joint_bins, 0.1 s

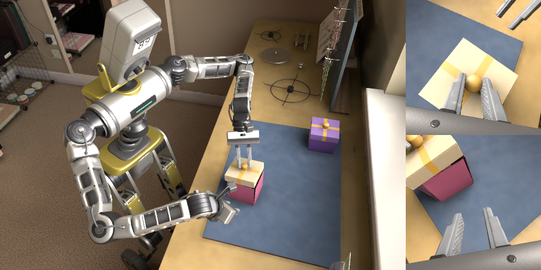R joints 55 27 -49 89 -98 77 -38, 501 -30 124, 7 64 -77, 99 -11 0, 30. L joints 64 62 -69 125 -110 54 9, 443 130 152, 44 -51 -74, -80 -60 -6, 24. Torso joints 440. Base. Camera 854 -546 1073, -47 54 -70, 78 63 -5

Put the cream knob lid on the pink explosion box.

128 128 128 128 128 128 128 70 128 125 128 125 128 128 127 49 128 128 128 128
